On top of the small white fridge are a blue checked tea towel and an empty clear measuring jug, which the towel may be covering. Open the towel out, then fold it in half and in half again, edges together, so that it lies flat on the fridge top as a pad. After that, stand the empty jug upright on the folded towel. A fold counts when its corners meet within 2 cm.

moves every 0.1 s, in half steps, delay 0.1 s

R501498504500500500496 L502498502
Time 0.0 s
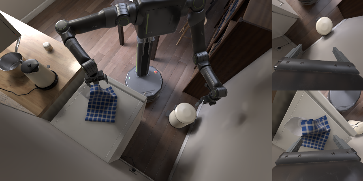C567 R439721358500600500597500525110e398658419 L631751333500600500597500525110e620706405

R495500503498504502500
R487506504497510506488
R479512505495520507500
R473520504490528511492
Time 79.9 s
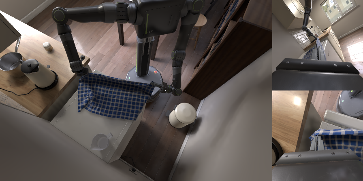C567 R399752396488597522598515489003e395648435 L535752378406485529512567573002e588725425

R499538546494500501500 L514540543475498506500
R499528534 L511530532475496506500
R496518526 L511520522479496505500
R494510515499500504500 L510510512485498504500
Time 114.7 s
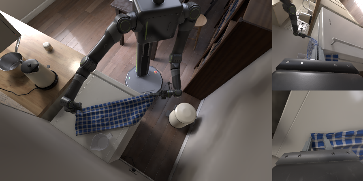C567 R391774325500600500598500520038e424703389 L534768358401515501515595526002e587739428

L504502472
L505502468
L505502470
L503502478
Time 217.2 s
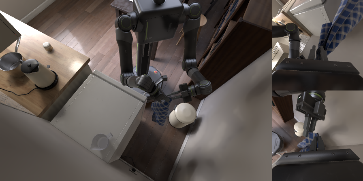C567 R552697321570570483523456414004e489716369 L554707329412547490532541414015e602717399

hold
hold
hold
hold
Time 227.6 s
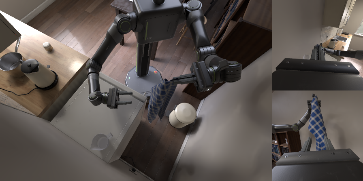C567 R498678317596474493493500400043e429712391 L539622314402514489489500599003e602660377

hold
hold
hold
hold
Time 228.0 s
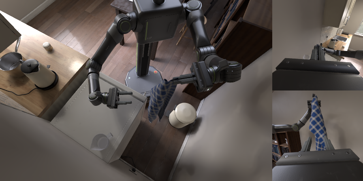C567 R498678317596474493493500400043e429712391 L539622314402514489489500599003e602660377

hold
hold
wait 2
R505498505500502500500 L504498501491496491500
R509498507500506498500 L505500497481492481500
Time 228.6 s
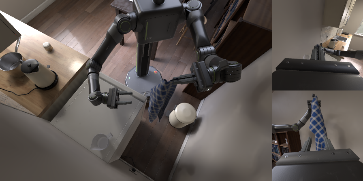C567 R498678317596474493493500400043e429712391 L539622313402515488488501599003e602659377

R511496510498510498500 L503500496477490478500
R511496508498512498500 L503500496477488478500
R509498505498510498500 L505500495475488478500
R509500505500510498500 L505500493475488478500
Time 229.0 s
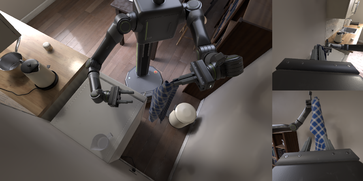C567 R500678318595473487486500401043e428713394 L540623312406527479483517597003e601657377

R511498506500510498500 L505500493475488478500
R511498508498510498500 L505500495475488476500
R511498508498510500500 L507500495475488476500
R509498507500510500500 L507498495475488478500
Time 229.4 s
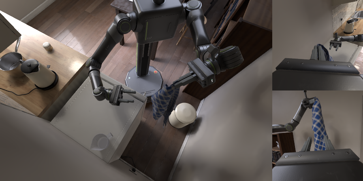C567 R502678319593471479478500402043e427716398 L540623309416539463480541589003e599657377

R509498507500510498500 L505498493475488478500
R511498508498510498500 L505498493477488478500
R511496506498510498500 L505498493477488478500
R509498505498510498500 L507498493475488478500
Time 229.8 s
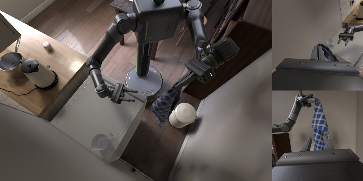C567 R504678320591470473471500404043e427717400 L541623307425544449480558579003e597657377

R509500505500510498500 L507496493475488478500
R511498508500510498500 L507496493475488478500
R511496508498510498500 L507496495475488476500
R509498505498510498500 L507496495477488476500
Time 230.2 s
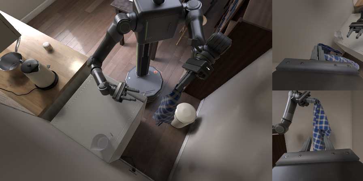C567 R506678320588468465463500407043e428720403 L542623304440544433486576563003e592660377

R509498505500510498500 L507494493477488478500
R509498507500510498500 L507494493475488478500
R509498507498508500500 L507494495477490478500
R509498507498508500500 L505494497480490483500
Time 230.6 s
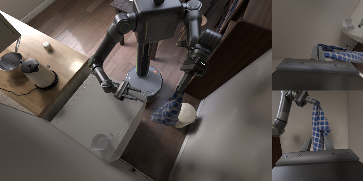C567 R508678321585466459456500410043e430722405 L543622302455541421496588547003e587663378

L504496499487494490500
hold
hold
hold
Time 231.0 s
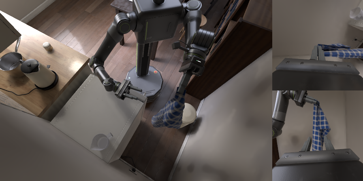C567 R508678322583466456454500411043e430723406 L544622301460538416501591541003e585664378

hold
hold
hold
hold
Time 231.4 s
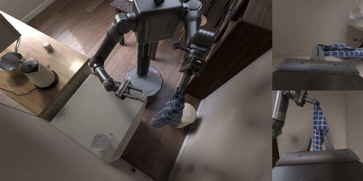C567 R508678322583466456454500411043e430723406 L544622301460538417500591541003e585664378

hold
hold
hold
hold
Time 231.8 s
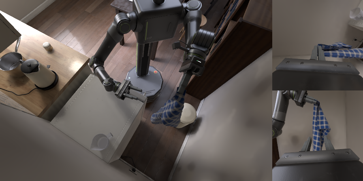C567 R508678322583466456454500411043e430723406 L544622301460538417500591541003e585664378

hold
hold
hold
hold
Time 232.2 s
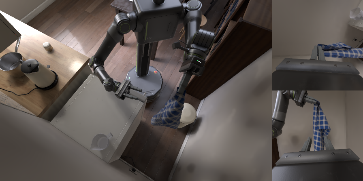C567 R508678322583466456454500411043e430723406 L544622301460538417500591541003e585664378

hold
hold
hold
hold
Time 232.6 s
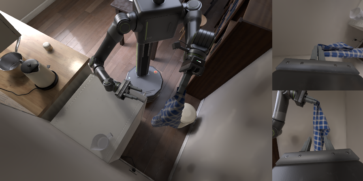C567 R508678322583466456454500411043e430723406 L544622301460538417500591541003e585664378

hold
hold
hold
hold
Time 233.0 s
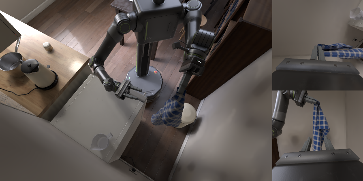C567 R508678322583466456454500411043e430723406 L544622301460538417500591541003e585664378

hold
hold
hold
hold
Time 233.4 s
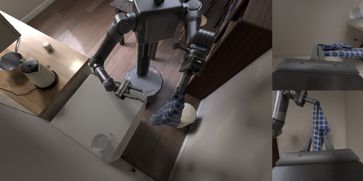C567 R508678322583466456454500411043e430723406 L544622301460538417500591541003e585664378

hold
hold
hold
hold
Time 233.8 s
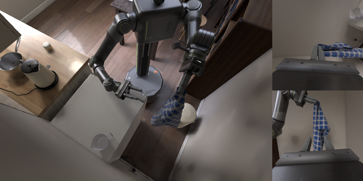C567 R508678322583466456454500411043e430723406 L544622301460538417500591541003e585664378

hold
hold
hold
hold
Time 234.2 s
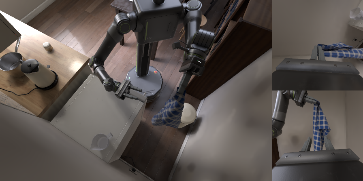C567 R508678322583466456454500411043e430723406 L544622301460538417500591541003e585664378

hold
hold
hold
hold
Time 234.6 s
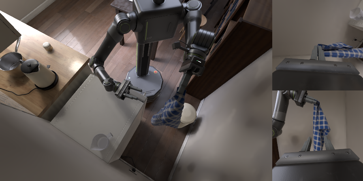C567 R508678322583466456454500411043e430723406 L544622301460538417500591541003e585664378

hold
hold
hold
hold
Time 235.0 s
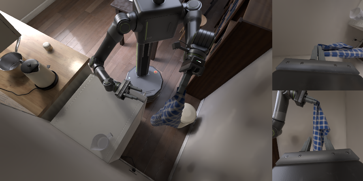C567 R508678322583466456454500411043e430723406 L544622301460538417500591541003e585664378

hold
hold
hold
hold
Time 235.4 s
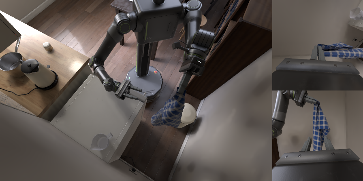C567 R508678322583466456454500411043e430723406 L544622301460538417500591541003e585664378

hold
hold
hold
hold
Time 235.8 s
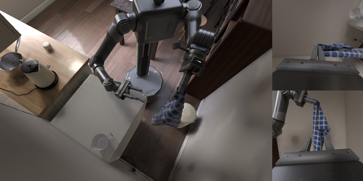C567 R508678322583466456454500411043e430723406 L544622301460538417500591541003e585664378

hold
hold
hold
hold
